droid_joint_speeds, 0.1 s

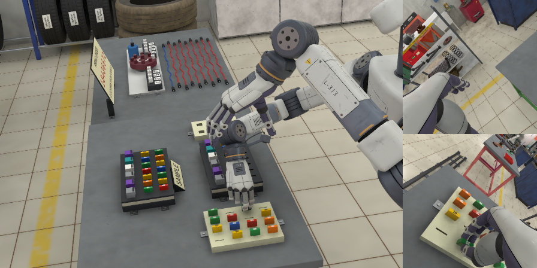R joints 47 38 -56 99 86 -73 -49, 476 -88 895, 0 0 -100, -11 99 0, 5, tips 15 36 124, 24 56 126, 6 57 125, -10 40 65, -21 39 59. L joints 129 58 -82 96 92 -100 39, 501 303 1366, 0 0 -100, -100 0 0, 96, tips 15 12 123, 21 -106 124, 4 -106 125, -13 -107 122, -28 -104 102. Torso joints 735. Base. Camera 563 1287 1922, 2 -87 -49, -100 2 -8

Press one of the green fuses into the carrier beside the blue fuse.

[0.00, 0.00, 0.00, 0.00, 0.00, 0.00, 0.00, 1.00, 0.000, 0.000, 0.000, 0.000, 0.000, 0.000, 0.000, 0.000, 0.000, 0.000, 0.000, 0.000, 0.002, 0.003, -0.015, 0.00, 0.00, 0.00, 0.00, 0.00, 0.00, 0.00, 0.00, 0.000, 0.000, 0.000, 0.000, 0.000, 0.000, 0.000, 0.000, 0.000, 0.000, 0.000, 0.000, 0.000, 0.000, 0.000, 0.000, 0.000, 0.000, 0.00]
